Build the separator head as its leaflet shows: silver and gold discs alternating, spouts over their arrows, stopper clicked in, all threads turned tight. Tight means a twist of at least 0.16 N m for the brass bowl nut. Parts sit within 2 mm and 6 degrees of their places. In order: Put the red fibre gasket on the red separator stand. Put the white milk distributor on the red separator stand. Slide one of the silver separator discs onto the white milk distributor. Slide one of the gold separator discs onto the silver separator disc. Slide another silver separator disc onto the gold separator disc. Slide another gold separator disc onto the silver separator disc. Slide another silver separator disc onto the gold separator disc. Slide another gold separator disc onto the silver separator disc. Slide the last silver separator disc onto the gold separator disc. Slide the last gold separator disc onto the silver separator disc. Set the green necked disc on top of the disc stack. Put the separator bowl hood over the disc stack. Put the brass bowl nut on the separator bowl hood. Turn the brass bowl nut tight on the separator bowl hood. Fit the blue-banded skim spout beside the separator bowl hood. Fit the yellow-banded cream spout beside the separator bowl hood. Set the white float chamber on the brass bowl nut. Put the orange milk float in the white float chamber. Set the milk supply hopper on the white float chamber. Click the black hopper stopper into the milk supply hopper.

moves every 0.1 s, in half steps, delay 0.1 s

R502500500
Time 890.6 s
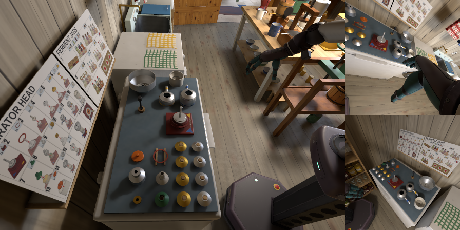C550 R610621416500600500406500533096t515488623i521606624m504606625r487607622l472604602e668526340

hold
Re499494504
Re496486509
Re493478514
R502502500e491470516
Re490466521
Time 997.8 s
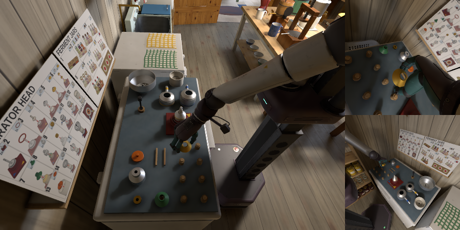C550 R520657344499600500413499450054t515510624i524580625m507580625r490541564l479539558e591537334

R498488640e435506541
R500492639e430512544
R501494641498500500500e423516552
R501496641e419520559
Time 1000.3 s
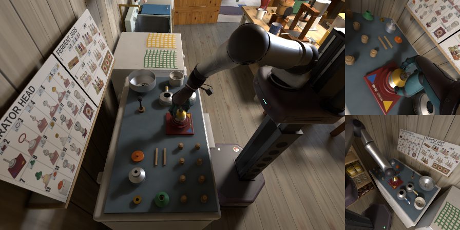C550 R519671398502600496413499451054t515510624i524580625m507580625r490541564l479539558e554556359

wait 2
Rt500501500m500499500
R502496502t499500500i500499500m500499500
Rt500498500i500502500m500502500
R502492502t500496500i500505500m500505500
R503480503t500494500i500508500m500508500r500500501
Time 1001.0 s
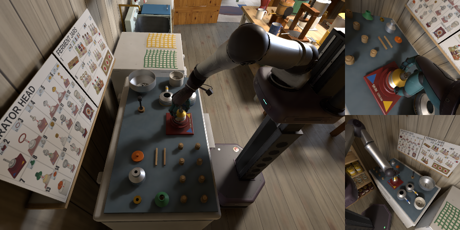C550 R519671398501600496413499451056t515509624i524580625m507580625r490541564l479539558e554556359

R502462502t500497500m500506500l500500501
R502438502
R501420496r500500501e541438491
R498422480
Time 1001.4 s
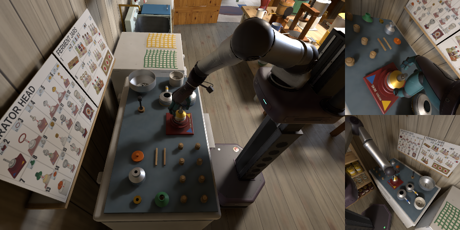C550 R519666398501600496413499451067t515505624i524588625m507588625r490541565l479539559e556551359

R492434457
R486460425500494500500
R479478398500490500500e554474449
R477492376500484500500e553488443
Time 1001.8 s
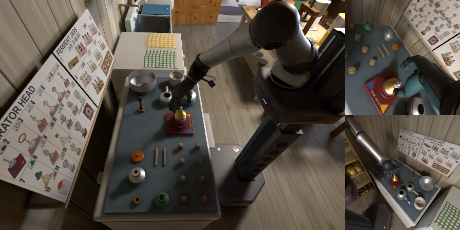C550 R518655392501600496413499450067t515505624i524588625m507588625r490541566l479539559e565541355

R474498366500480502500e551494446
R474502362500478502500e548500448
R474504362502476502500e541504456
R474506362502474502500e536510457
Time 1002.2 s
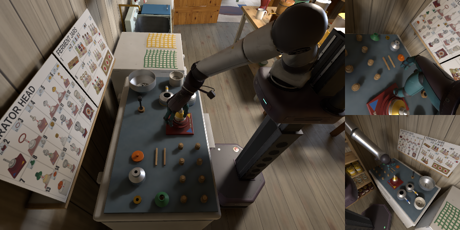C550 R513654370501600497419499441067t515505624i524588625m507588625r490541566l479539559e573540346

R476508362500472502500e528516461
R474510362501472504500e523522464
R476514362501472504500e517528466
R474516364500472502500e511534467
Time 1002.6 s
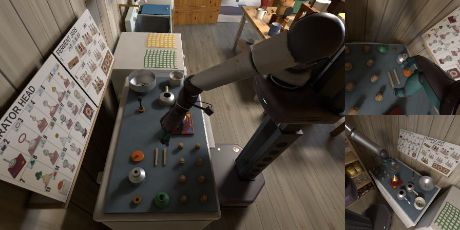C550 R508656347501600498429500430067t515505624i524588625m507588625r490541566l479539559e578542339

R474520364498472502500e505542468
R474528366498474502500
R475536368498476502500
R476548372501476504500
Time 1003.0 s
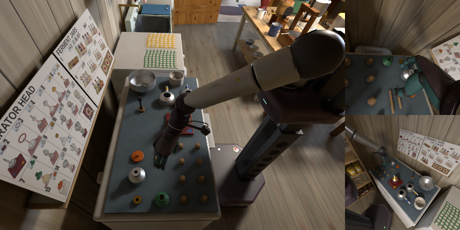C550 R503659325501600499441499419067t515505624i524588625m507588625r490541566l479539559e579549334

R478558380501478504500
R482572402500482502500
R488578427498486502500
R493572459e477574491
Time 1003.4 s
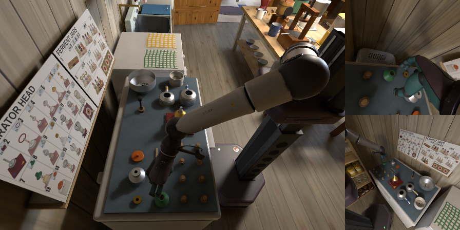C550 R499668304500600500452500412067t515505624i524588625m507588625r490541566l479539559e577560330

R498556482e486556493
R501534496498498500500
hold
hold
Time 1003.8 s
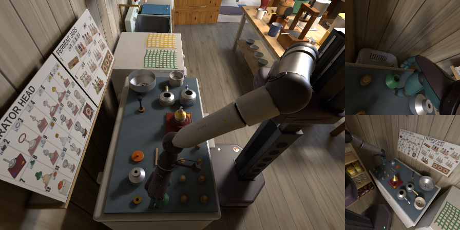C550 R498679299499600499455499411067t515505624i524588625m507588625r490541566l479539559e574570329

hold
hold
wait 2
R502512502t500511500i500489500m500490500
R504526501t501512500i499495500m500495500r500500499
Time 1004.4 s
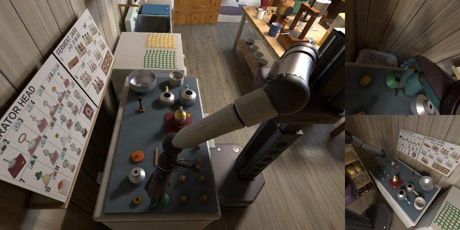C550 R498680299499600499456499410067t515505624i524588625m507588625r490541566l479539559e574571329

R504532501t500504500i500497500r500500501
R502528502t500503500i500496500m500496500
R502518502t501514498i500490499m499491498r500500499l500500499
Rt500503500i500496500m500496500r500499500l500500501
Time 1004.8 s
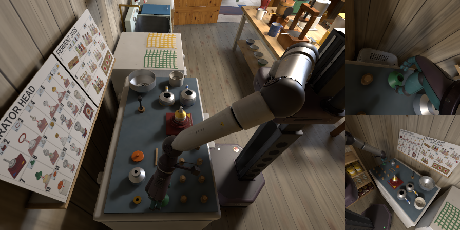C550 R498684298499600499456499410052t515514624i524581626m507582625r490541566l479539559e573574329

Rt501513498i499494499m500493499r500500499l500500499
Rt499494501i500503500m500502501r500500501l500500501
hold
hold
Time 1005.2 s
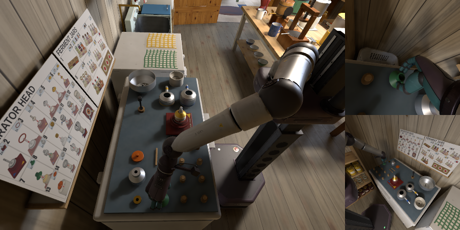C550 R498686298499600499456499410034t516524623i523574625m506574625r490540566l479539559e572575329

Rt500504500i500496500m500495500
Ri500496500m500495500
Ri500496500m500495500
Rt500504500i500496500m500495500
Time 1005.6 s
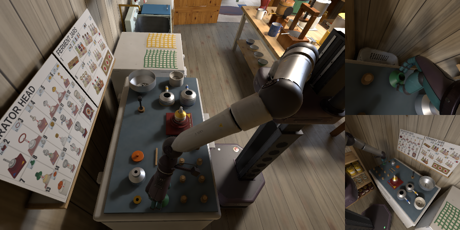C550 R498686298499600499456499410037t515521624i523574625m506573625r490540566l478539560e572575329

Rt500504500m500495500
Ri500496500m500495500
Rt500504500i500496500m500495500
Rt500504500i500496500m500495500
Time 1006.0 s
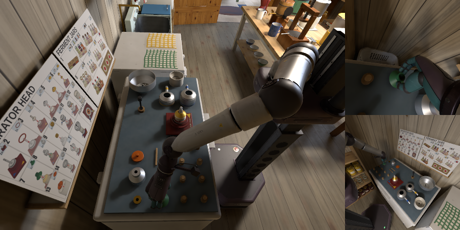C550 R498686298499600499456499410027t515526624i523570625m506567625r490540566l478539560e572575329

Rt500504500i500496500m500495500
Rt500499500i500496500m501500500
Ri500496501m500501500
Rt500503499i500501500m500498499
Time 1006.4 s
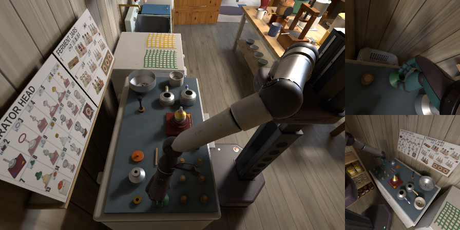C550 R498686298499600499456499410022t515527625i524565625m506564626r490540566l478539560e572575329

Rt501509498i500500499m500496499r500500499l501500499
Rt501512497i500498498m500494498r500500497l501500497
R502492502t500508499m500496499
R502484502m499495498r500500497l501500497
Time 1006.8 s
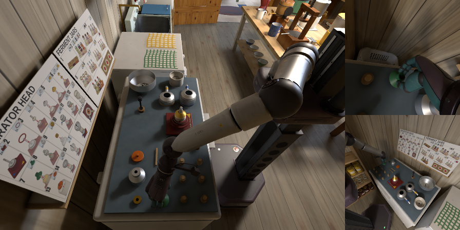C550 R498686298499600499456499410021t515528624i524565625m507564626r490540565l479539559e572575329

R502468502t500508498r500500497l501500497
R503452503i499497500r500500497
R505430511t500509498m500495498r500500497l500500498
R508410527500502500500m500494498r500500497l500500498
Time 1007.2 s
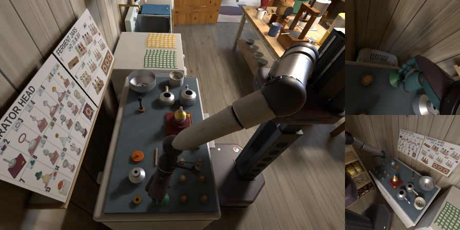C550 R498682298499600499456499410020t515529624i524565625m506564625r491540561l480539555e573572329

R511400551500506500500i499496499
R517402576500512500500r499501498l500501498e529414512
R522414600500518500500t500510497e530416516
R525428613500522500500t500511497i500495499m500493498r500501498e525422521
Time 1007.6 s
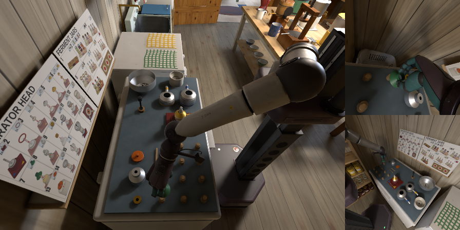C550 R499667305499600499453498412020t515529625i523565625m506563625r490540558l479539553e577559330

R527442623500524500500r500501499l500501499e520430526
R529452629500524500500m500493497r500501499e512440528
R529462633500526500500e508448529
R530470635500528500500e503456530
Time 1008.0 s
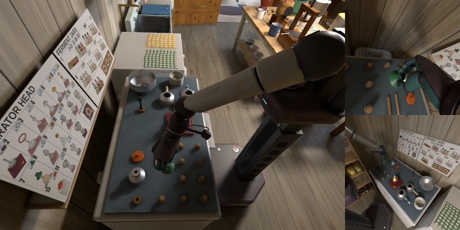C550 R503656324498600499442498419019t515529624i524564625m506563626r490541557l479541551e581546334

R530476637502528498500r500501499l500501500e498464529
R530480637502528498500
R530484637500528498500
R530488637500528500500e481482533
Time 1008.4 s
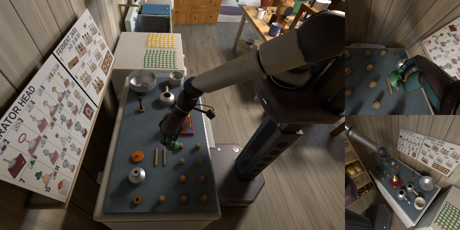C550 R508652347498600499430498429019t515529624i524564625m506563626r490542556l478542551e581539339

R531490639500528500500e474488532
R530492637500526500500e469494534
R530494637500524500500e462498539
R528496637500522500500e455504545
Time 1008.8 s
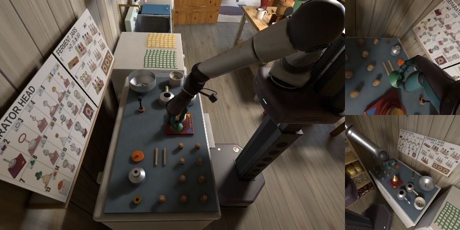C550 R513650369498600499419498441019t515529624i524564625m506563626r490542556l478542551e577537345

R529502629500516500500e449510548
R526510617500510500500e443518547
R520520590
R513528561
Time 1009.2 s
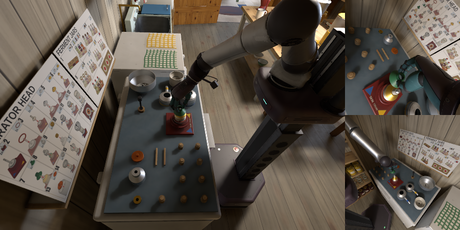C550 R517650390498600499414498450019t515529624i524564625m506563626r490542556l478542551e569538353

R509526531502502500500
R505516515
hold
R503502503500500500500
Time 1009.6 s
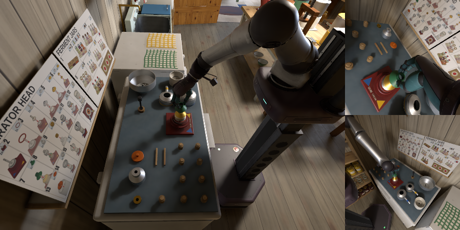C550 R519655398498600500413498451019t515529624i524564625m506563626r490542556l478542551e563542356

hold
hold
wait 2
R505504503497500503500
R505510505495500505500
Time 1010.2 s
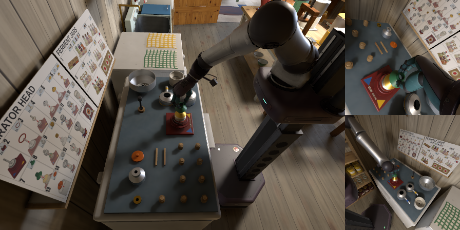C550 R519655398498600500413498451019t515529624i524564625m506563626r490542556l478542551e563542357

R507524505495500507500
R505536505t499510497i498495498r499501500
R505542503497500505500
R502542502
